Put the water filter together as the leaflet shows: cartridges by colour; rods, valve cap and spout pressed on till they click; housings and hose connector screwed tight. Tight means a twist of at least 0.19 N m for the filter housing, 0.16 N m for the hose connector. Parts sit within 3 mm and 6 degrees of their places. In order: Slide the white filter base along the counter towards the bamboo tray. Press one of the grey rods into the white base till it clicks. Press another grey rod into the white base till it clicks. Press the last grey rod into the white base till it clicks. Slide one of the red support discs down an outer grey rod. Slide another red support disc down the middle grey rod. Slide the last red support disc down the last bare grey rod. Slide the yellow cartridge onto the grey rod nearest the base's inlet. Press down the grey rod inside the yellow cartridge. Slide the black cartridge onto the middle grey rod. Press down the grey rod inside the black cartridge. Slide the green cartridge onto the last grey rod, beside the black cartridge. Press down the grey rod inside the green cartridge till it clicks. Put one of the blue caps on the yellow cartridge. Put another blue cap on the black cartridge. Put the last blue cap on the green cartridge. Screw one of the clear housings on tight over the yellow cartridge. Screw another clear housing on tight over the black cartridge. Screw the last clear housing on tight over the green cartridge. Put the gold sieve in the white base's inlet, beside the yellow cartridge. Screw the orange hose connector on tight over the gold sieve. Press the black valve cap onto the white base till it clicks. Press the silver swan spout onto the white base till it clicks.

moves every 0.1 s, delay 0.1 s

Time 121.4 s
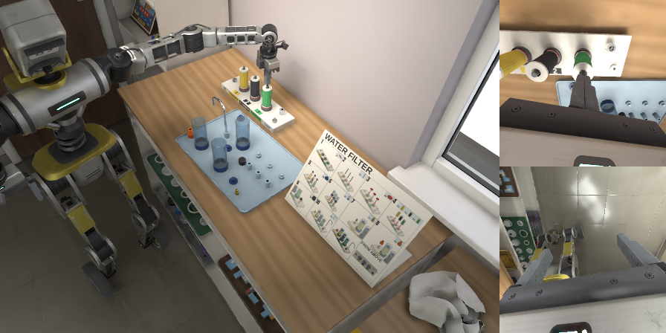C548 R348706397500600500433500426110e276653391 L519737582500600500542500409000e447684577

L500501500
L500506500
L500512501
L500514500
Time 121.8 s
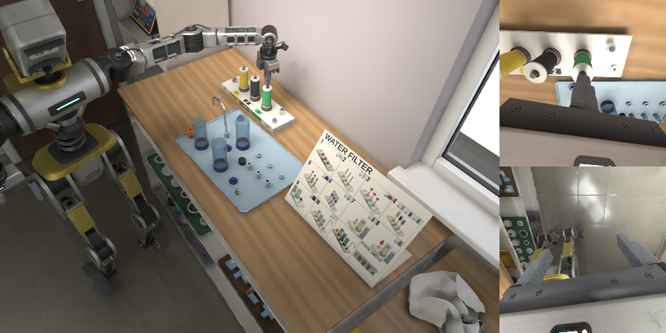C548 R348706397500600500433500426110e276653391 L519739582500600500542500409000e447684577

L500512500
L500513500
hold
hold
